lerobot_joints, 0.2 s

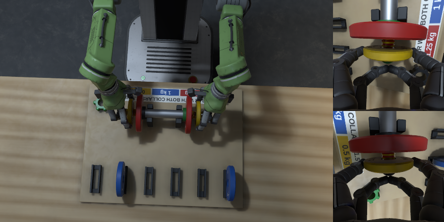R joints -3 -34 77 72 55 -124 48, 483 -126 89, 25 22 -94, 97 1 26, 80, tips 18 -47 146, 18 49 146, -18 4 139, -18 -6 139. L joints -3 -30 69 80 58 -128 52, 481 127 90, 26 -22 -94, -97 -1 -26, 80, tips 18 46 146, 18 -49 146, -18 -5 139, -18 6 139. Torso joints 732. Base. Camera 768 19 1327, -23 -1 -97, -4 100 0
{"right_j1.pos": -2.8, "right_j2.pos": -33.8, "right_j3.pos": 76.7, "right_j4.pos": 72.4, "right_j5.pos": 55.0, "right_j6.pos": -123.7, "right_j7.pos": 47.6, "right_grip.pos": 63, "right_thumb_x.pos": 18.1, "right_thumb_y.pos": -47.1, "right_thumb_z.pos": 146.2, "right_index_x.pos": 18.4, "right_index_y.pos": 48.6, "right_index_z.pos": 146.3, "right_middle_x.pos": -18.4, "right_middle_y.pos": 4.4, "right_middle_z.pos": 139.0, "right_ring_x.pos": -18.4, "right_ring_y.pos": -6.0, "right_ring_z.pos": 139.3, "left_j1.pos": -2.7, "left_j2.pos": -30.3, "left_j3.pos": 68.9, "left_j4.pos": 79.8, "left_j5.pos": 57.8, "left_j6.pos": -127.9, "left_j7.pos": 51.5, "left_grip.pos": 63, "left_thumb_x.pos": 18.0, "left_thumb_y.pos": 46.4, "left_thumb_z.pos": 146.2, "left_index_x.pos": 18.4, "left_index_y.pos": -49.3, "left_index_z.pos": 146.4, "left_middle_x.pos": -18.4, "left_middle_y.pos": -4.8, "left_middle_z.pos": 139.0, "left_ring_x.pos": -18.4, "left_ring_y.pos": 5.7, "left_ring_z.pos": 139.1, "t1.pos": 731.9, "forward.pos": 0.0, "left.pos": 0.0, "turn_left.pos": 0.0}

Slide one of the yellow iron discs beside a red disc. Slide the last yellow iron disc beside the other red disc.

{"right_j1.pos": -2.7, "right_j2.pos": -34.2, "right_j3.pos": 77.0, "right_j4.pos": 72.6, "right_j5.pos": 55.4, "right_j6.pos": -123.9, "right_j7.pos": 47.7, "right_grip.pos": 51, "right_thumb_x.pos": 18.2, "right_thumb_y.pos": -8.1, "right_thumb_z.pos": 137.4, "right_index_x.pos": 18.4, "right_index_y.pos": -7.3, "right_index_z.pos": 128.3, "right_middle_x.pos": -18.4, "right_middle_y.pos": -11.1, "right_middle_z.pos": 130.6, "right_ring_x.pos": -18.4, "right_ring_y.pos": 9.9, "right_ring_z.pos": 130.9, "left_j1.pos": -2.7, "left_j2.pos": -30.6, "left_j3.pos": 69.0, "left_j4.pos": 80.1, "left_j5.pos": 58.0, "left_j6.pos": -127.9, "left_j7.pos": 51.6, "left_grip.pos": 52, "left_thumb_x.pos": 18.2, "left_thumb_y.pos": 6.7, "left_thumb_z.pos": 136.7, "left_index_x.pos": 18.4, "left_index_y.pos": 5.9, "left_index_z.pos": 129.4, "left_middle_x.pos": -18.4, "left_middle_y.pos": 10.2, "left_middle_z.pos": 130.1, "left_ring_x.pos": -18.4, "left_ring_y.pos": -9.4, "left_ring_z.pos": 130.2, "t1.pos": 732.3, "forward.pos": 0.0, "left.pos": 0.0, "turn_left.pos": 0.0}
